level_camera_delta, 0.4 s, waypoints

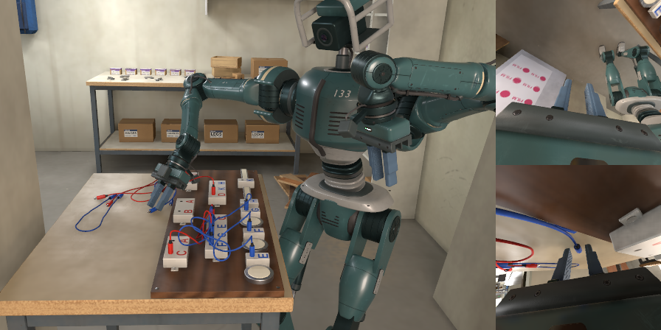R -261 551 1265, -41 75 -52, 79 1 -61, 26. L 268 290 826, 24 97 11, -43 1 90, 26. Base. Camera 1432, 1 31 95, 100 -3 0

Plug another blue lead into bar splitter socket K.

R500507501500500500481 L500500500 B500500500
